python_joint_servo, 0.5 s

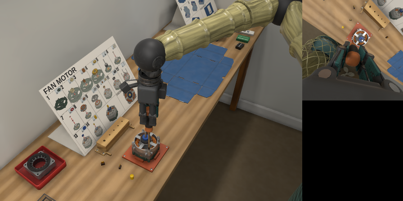R joints 104 60 78 124 -85 -86 -136, 606 -248 250, 1 -1 -100, 33 -94 1, 27. Torso joints 697. Camera 277 323 921, 36 -64 -68, -87 -50 0
arm.servo_j([1.823, 1.052, 1.355, 2.165, -1.478, -1.506, -2.379])
arm.gripper.move(0.027)
torso.move(0.697)

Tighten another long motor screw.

arm.servo_j([1.825, 1.048, 1.337, 2.161, -1.482, -1.497, -1.729])
arm.gripper.move(0.000)
torso.move(0.698)
